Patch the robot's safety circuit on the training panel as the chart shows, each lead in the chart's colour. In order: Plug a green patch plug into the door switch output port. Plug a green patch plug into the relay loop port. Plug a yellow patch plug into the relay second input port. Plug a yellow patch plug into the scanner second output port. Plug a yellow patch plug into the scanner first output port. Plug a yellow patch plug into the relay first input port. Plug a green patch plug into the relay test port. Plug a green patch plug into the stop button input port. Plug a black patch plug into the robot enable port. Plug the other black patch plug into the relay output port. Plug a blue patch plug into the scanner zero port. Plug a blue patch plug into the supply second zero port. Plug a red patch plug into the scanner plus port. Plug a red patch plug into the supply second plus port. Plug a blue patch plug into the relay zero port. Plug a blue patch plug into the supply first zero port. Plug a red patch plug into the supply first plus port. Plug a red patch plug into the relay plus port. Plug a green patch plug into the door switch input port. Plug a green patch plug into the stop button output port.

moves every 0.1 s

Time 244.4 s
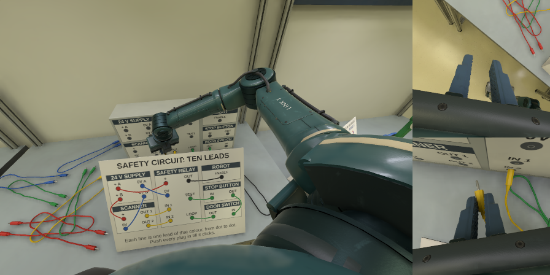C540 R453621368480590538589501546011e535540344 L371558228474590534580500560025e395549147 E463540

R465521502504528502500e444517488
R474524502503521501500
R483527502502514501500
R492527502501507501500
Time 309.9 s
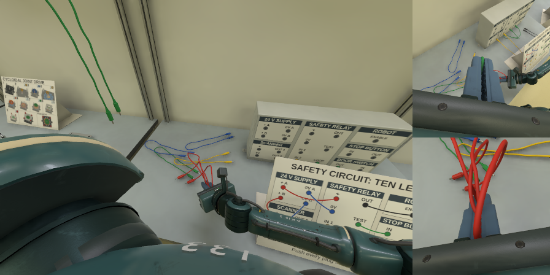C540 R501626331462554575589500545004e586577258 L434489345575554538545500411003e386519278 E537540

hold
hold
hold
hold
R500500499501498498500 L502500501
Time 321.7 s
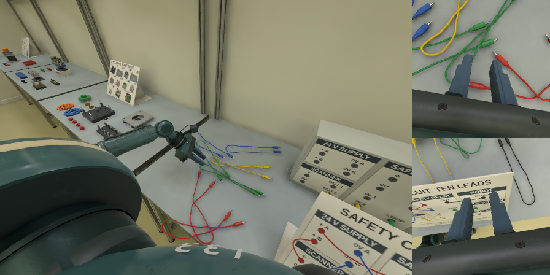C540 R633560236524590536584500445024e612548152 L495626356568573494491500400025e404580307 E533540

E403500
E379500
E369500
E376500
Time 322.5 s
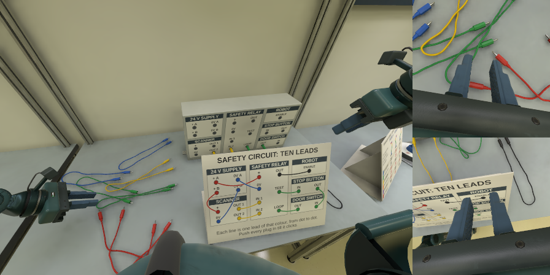C540 R588560328490590542598500522024e634548254 L406626313552573544565500424025e377580214 E488540

hold
hold
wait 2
L504500504500501500500
L510499511499502501500
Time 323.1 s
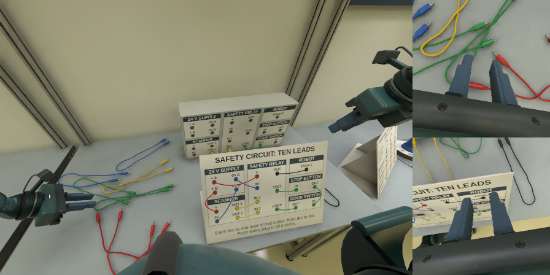C540 R587560328490590542597500523024e633548255 L406626312552573545565500424025e377580213 E487540

L519498520499503501500
L527497529499504502500
L535497537498505503500
L541497543498507503500
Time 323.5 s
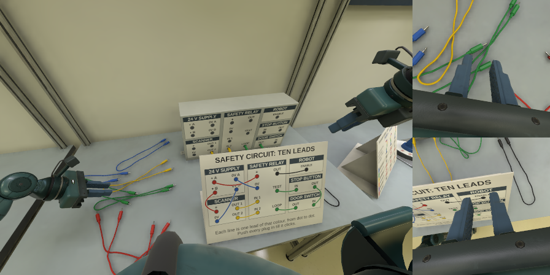C540 R587560328490590542597500523024e633548256 L417625324552575540561500421025e382587228 E487540

L543497545497508504500
L543498545497507506500
L543498544496507507500
L543500543496508507500
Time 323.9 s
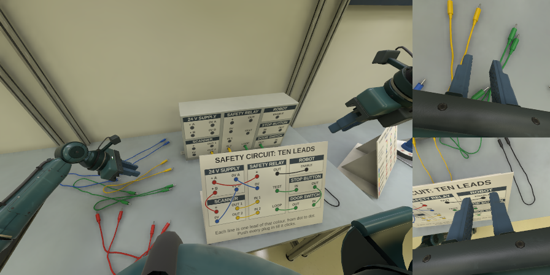C540 R587560328490590542597500523024e633548255 L436625343551581530551500414025e394590255 E487540

L540503540496508508500
L535507535497506508500
L526512526498504506500
L517515517499503503500
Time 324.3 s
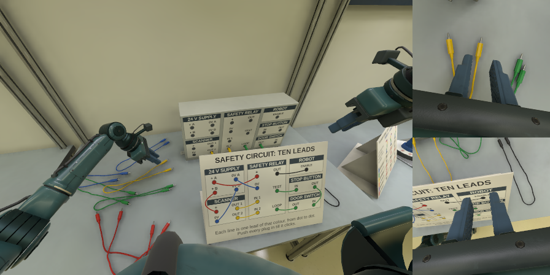C540 R587560328490590542597500523024e633548255 L451628358545587520542500409025e409585275 E487540

L508515509
L503511503
L500506500500500501500
hold
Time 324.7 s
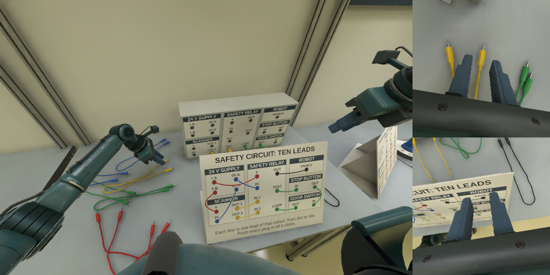C540 R587560328490590542597500523024e633548255 L453632361544588519541500409025e413585277 E487540

L500501500500500500500
hold
L500501500500500500497
L501506500500499500497
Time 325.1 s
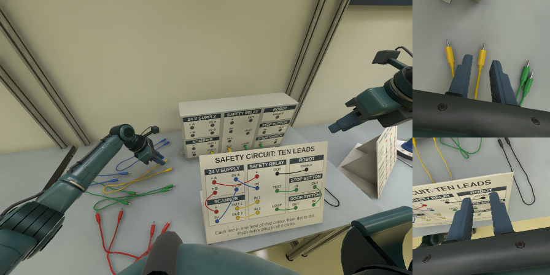C540 R587560328490590542597500523024e633548255 L453633361544588519541500409023e413585277 E487540

L503513500
L505522500500499499500
L505528500501498499500
L504527500
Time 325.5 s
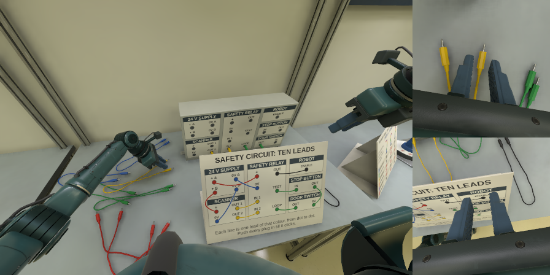C540 R587560328490590542597500523024e633548255 L455641361544587521543500410022e416588276 E487540

L504521499500499500500
L503514500
L501510500
L500505500
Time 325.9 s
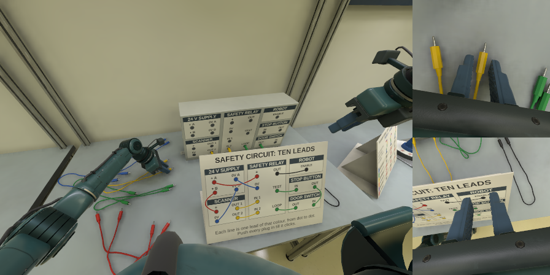C540 R587560328490590542597500523024e633548255 L456648360544587521543500410022e418590276 E487540

hold
hold
L500500500500500500478
hold
hold
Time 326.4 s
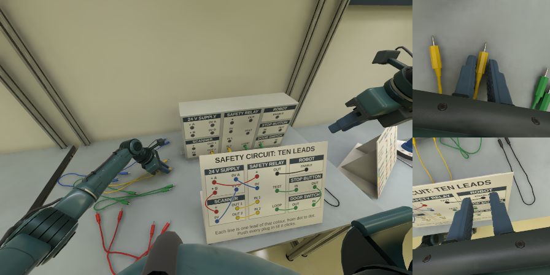C540 R587560328490590542597500523024e633548255 L456649360544587521543500410012e418590276 E487540

hold
hold
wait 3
L500496500
L500490500
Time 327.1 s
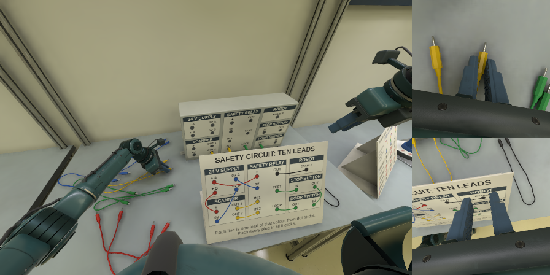C540 R587560328490590542597500523024e633548255 L456648360544587521543500410011e418590276 E487540

L500478501
L500467501500501500500
L500454502500503501500
L501445504499504501500
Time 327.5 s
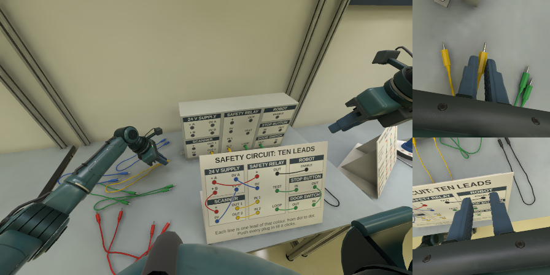C540 R587560328490590542597500523024e633548255 L456631361543588520541500409011e415587277 E487540

L501438505499505501500
L501435506499506501500
L501434506500507501500
L502433506500507501500e502461520
